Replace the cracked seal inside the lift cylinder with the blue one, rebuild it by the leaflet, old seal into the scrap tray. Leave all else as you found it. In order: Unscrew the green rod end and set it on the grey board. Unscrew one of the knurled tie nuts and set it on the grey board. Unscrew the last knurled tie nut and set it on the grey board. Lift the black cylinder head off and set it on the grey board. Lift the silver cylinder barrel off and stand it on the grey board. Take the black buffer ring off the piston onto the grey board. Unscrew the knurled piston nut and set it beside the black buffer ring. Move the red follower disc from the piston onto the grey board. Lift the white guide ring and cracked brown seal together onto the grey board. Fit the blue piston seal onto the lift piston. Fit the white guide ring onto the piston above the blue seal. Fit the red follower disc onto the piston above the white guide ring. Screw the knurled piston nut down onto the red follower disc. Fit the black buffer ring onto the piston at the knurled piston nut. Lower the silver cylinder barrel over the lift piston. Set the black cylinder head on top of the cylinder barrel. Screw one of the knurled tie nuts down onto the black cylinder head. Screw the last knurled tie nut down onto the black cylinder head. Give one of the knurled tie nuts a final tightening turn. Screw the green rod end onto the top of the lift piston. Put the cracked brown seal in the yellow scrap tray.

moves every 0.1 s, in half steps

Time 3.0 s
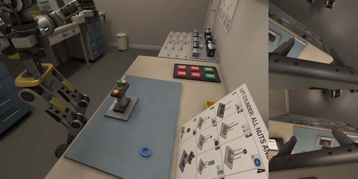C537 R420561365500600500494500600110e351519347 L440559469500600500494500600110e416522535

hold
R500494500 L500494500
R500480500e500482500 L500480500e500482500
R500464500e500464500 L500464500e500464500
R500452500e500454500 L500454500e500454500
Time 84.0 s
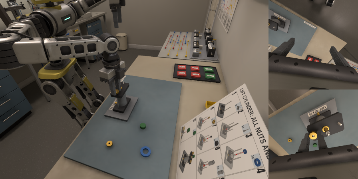C537 R479597374500600500542500591023e414534343 L479545457500600500506500600110e464508525

R502500498500394498500
R502500498500434498500
R502500498500476500500
R502500500500496500500
hold
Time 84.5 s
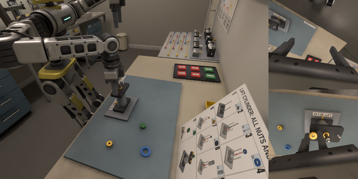C537 R479597374500600500503500600023e415534344 L479545457500600500506500600110e464508525

R502500498500500498512
hold
R500500500
hold
R500500502500508500500
R500500500500546500500
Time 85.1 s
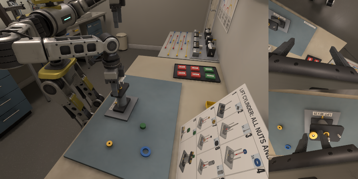C537 R479597374500600500505500600035e414534343 L479545457500600500506500600110e464508525

R500500500500588500500
R500500500500608500500e504496503
R500500500500612500500
R500500500500614500500
R498500500500614500500
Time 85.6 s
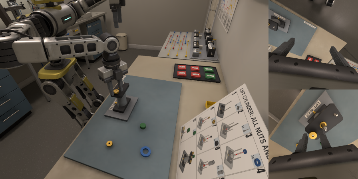C537 R479597374500600500583500556035e414534343 L479545457500600500506500600110e464508525

R500500500500612500500
R500500500500612500500e500498500
R500500500500614500500
R500500500500614500500
R500502500500612500500e498498500
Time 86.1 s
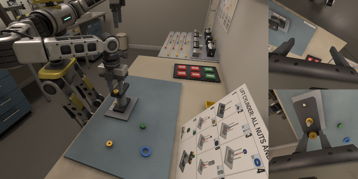C537 R479597374500600500590500456035e415534343 L479545457500600500506500600110e464507525

R500500500500612500500
R500498500500612498500
R500500500500612498500
R500502500500614500500e498498500
R500500500500614500500
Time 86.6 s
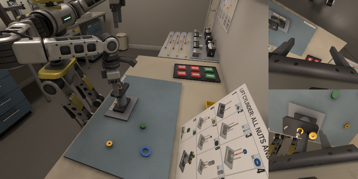C537 R479597374500600500508500400035e414534343 L479545457500600500506500600110e464508525

R502498500500612500500
R500500500500612500500
R500500500500612500500e498496500
R500500500500612500500
R500500500500614500500
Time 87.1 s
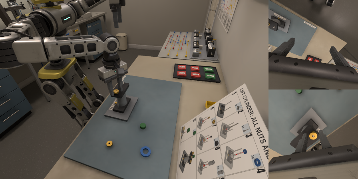C537 R479597374500600500418500443035e415534343 L479545457500600500506500600110e464507525

R500500500500614500500
R500500500500612500500e498498500
R500500500500606500500
R500500500500570500500
R500500500500530500465
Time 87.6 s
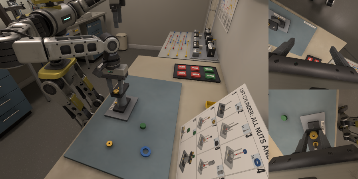C537 R479597374500600500404500527035e415534344 L479545457500600500506500600110e464508525

hold
hold
hold
R502500500500492500500
R502500500500454500500
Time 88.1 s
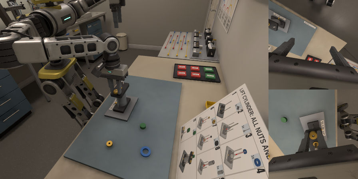C537 R479597374500600500405500532024e415534344 L479545457500600500506500600110e464508525

R502500500500412500500
R502500500500390500500e498496500
R500500500500386500500
R500500500500386500500
R500500500500386500500
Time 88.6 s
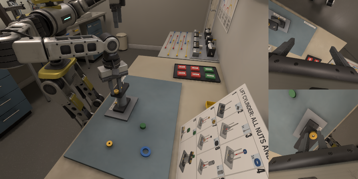C537 R479597374500600500413500451024e415534343 L479545457500600500506500600110e464507525

R500500500500386500500e502496502
R500500500500386500500
R500500500500386500500
R500500500500386500500
R500500500500386500500
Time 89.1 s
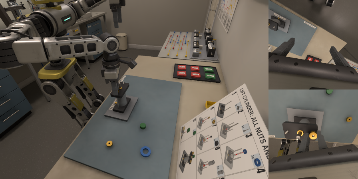C537 R479597374500600500510500400024e414534343 L479545457500600500506500600110e464508525

R500500498500388500500e498496500
R500500498500388500500
R500500498500386500500
R500500498500386500500
R500500498500386500500
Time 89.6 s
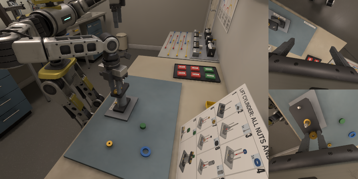C537 R479597375500600500591500458024e414534343 L479545457500600500506500600110e464508525

R500500498500386500500e504496503
R500500498500388500500
R500500498498388500500
R500500498498386500500
R502500498500386500500
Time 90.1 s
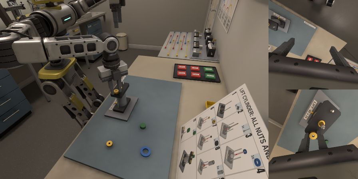C537 R479597375500600500582500558024e414534343 L479545457500600500506500600110e464508525

R502500498500386500500
R502500498500386500500e500496500
R502500498498394500500
R502500498498434500500
R502500498500476500500
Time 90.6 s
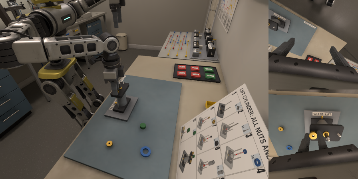C537 R479597374500600500507500600024e414534343 L479545457500600500506500600110e464507525

hold
hold
R502500498500500500512
hold
hold
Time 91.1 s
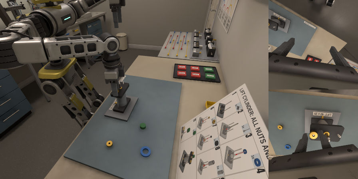C537 R479597374500600500502500600036e415534343 L479545457500600500506500600110e464507525

R500500502
R500500502498508500500
R500500500500546500500
R500500500500588500500
R498500500500608500500e498496500
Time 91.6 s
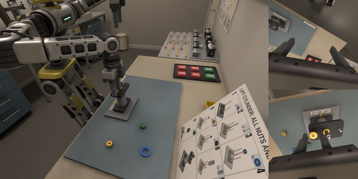C537 R479597374500600500535500594036e415534344 L479545457500600500506500600110e464507525

R500500502500612498500
R500500500500614498500
R500502500500614500500
R500500500500612500500
R500500500500612500500e500496502
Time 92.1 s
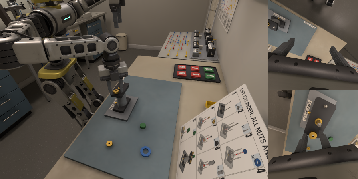C537 R479597374500600500598500518036e414534343 L479545457500600500506500600110e464507525

R500500500500612500500
R502498500500614500500
R500500500500614500500
R500500500500612498500e498498500
R500500500500612498500
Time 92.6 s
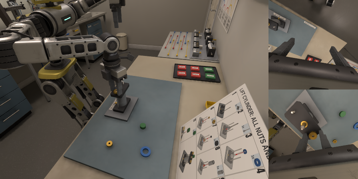C537 R479597374500600500565500424036e415534343 L479545457500600500506500600110e464508525

R500500500500612500500
R500500500500612500500
R500500500500614500500e498496500
R498500500500614500500
R500500500500612500500
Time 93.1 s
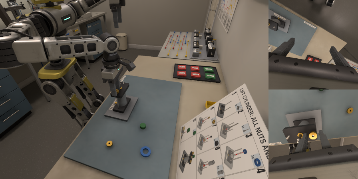C537 R479597374500600500467500406036e414534343 L479545457500600500506500600110e464508525

R500500500500612500500
R500500500500612500500
R500500500500614500500e498496500
R500500500500614500500
R500500500500612500500
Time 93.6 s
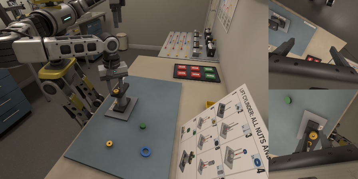C537 R479597374500600500404500471036e415534343 L479545457500600500506500600110e464507525

R500500500500604500500
R500500500500570500500
R500500500500530500464
R500500500500508500500
hold
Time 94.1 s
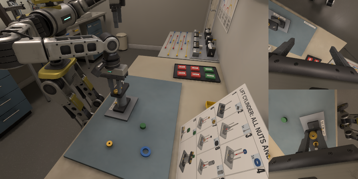C537 R479597374500600500406500533024e414534343 L479545457500600500506500600110e464507525

hold
R502500500500492500500
R502500500500454500500e502492502
R502500500500412500500
R500500500500390500500
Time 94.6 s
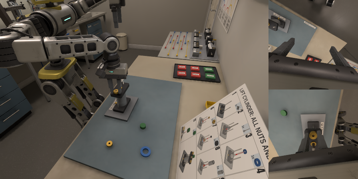C537 R479597374500600500401500512024e415533344 L479545457500600500506500600110e464508525

R500500500500386500500
R500500500500386500500
R502500500500386500500
R502500500500386500500e498492500
R500500500500386500500
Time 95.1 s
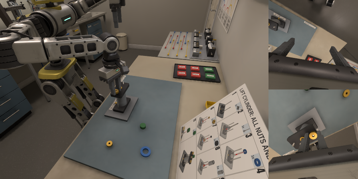C537 R479597374500600500449500414024e414534344 L479545457500600500506500600110e464508525

R500500500500386500500
R500500500500386500500
R500500500500386500500
R500500500500386500500
R500500500500388500500
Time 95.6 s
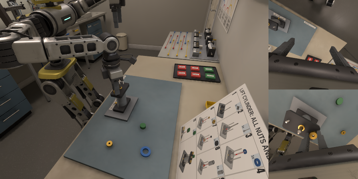C537 R479597374500600500549500413024e414534343 L479545457500600500506500600110e464508525

R500500500500388500500e504494503
R500500500500386500500
R500500500500386500500
R500500500500386500500
R500500500500386500500
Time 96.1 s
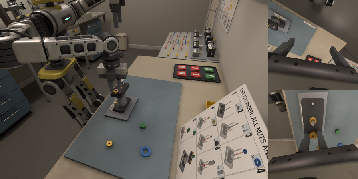C537 R479597374500600500600500499024e414534343 L479545457500600500506500600110e464508525

R502500500500386500500
R502500500500386500500e500498500
R502500500498386500500
R500500500498388500500
R500500500500388500500
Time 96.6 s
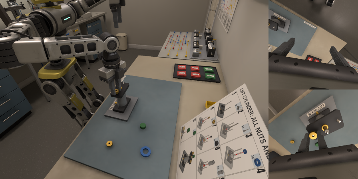C537 R479597374500600500560500580024e415534343 L479545457500600500506500600110e464507525

R500500500500394500500e500494502
R500500500500432500500
hold
hold
R500500500500500500500
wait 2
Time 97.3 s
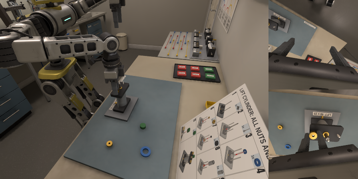C537 R479597374500600500503500600024e414533344 L479545457500600500506500600110e464508525

R500492500
R500484500
R500470500
R500460500
R500458500
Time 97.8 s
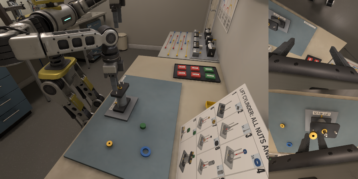C537 R479590375500600500503500600024e414532343 L479545457500600500506500600110e464508525

R500466498
R500480498
hold
hold
hold
R498486498
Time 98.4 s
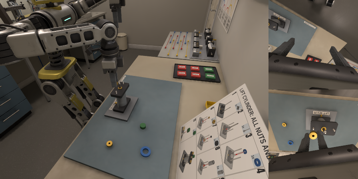C537 R479586374500600500503500600024e414531343 L479545457500600500506500600110e464508525

R492476490500502500500
R475496469500518500500
R457526447500536500500
R447550433500542500500
R446558431500542500500
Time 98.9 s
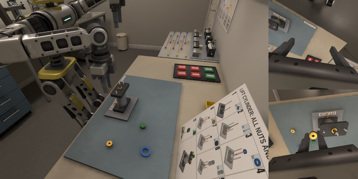C537 R471589364500600500523500597024e403534340 L479545457500600500506500600110e464508525

R446562431500542500500
R445562433500542500500
R445560433500540500500
R446560431500540500500
R446560431500542500500
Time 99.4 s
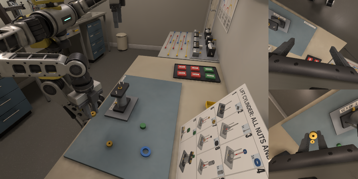C537 R458604348500600500555500583024e386538339 L479545457500600500506500600110e464508525

R445560433500542500500
R449562436500540500500
R454564443500538500500
R471560462500524500500
R485552481
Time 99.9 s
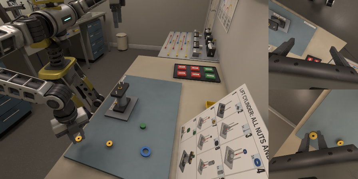C537 R444622331500600501582500557024e378538339 L479545457500600500506500600110e464508525

R495538493
R498522500
R500508502
R502502500500500500516
hold
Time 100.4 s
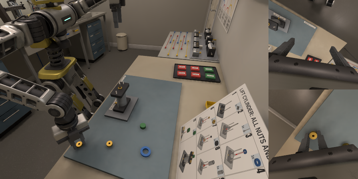C537 R443628330500600500582500557025e381538339 L479545457500600500506500600110e464508525

hold
hold
hold
hold
R500486500
R500468502
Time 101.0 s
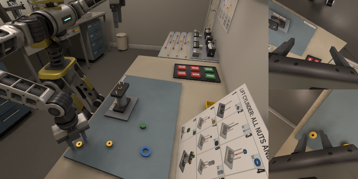C537 R443627330500600500582500557040e380538339 L479545457500600500506500600110e464508525

R504450509500504500500
R514438521500510500506
R531438542500520500500
R542442559500530500505
R550446570500536502500
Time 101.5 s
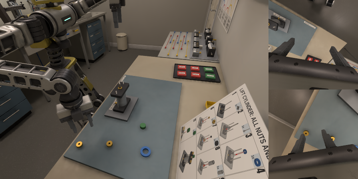C537 R450610340500600500591500542051e379538339 L479545457500600500506500600110e463508525

R551446573500538502505
R553448575500536500500
R553448575500536500505
R551448573500538500500e564486504
R551448573500538500505e566478506 Le500494502
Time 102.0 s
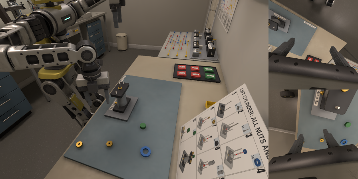C537 R463597358500600500599500512061e394537339 L479545457500600500506500600110e464508525

R551446573500536498500
R551446573500536500506
R551448575502536500500
R551452573502536500503
R545476561500532500500
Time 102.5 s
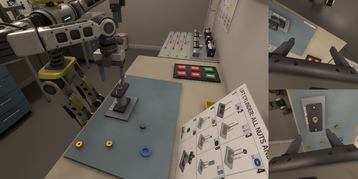C537 R479583379500600500597500476075e414531343 L479545457500600500506500600110e463507525

R536504549500524500500
R519522528500514498500
R506526509
R500518500
hold
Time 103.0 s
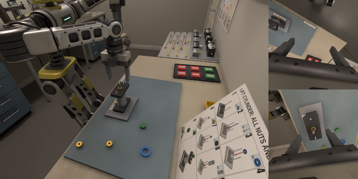C537 R482587384500600500595500467075e421531346 L479545457500600500506500600110e463507525

hold
hold
R500510498
R500522498
R500538498e500502500
R500546500
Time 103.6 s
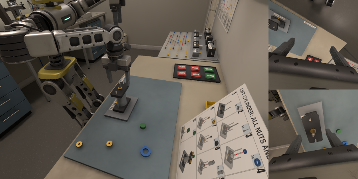C537 R482593384500600500595500468075e421532346 L479545457500600500506500600110e463507525

R500546500
R498542500
R500530500
R500520500
hold
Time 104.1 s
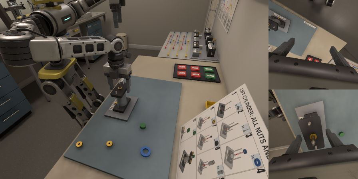C537 R482601384500600500595500468075e422534347 L479545457500600500506500600110e463507525

hold
hold
hold
R502500500500500500460
R502500500500500500460
R502500500500500500460
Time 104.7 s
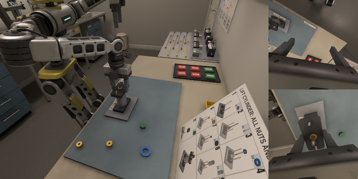C537 R482601384500600500595500468056e422534347 L479545457500600500506500600110e463507525

R500500500500500500490
R500498500500500500490
R500492500500500500490
R500484500
R500474500
R500466500
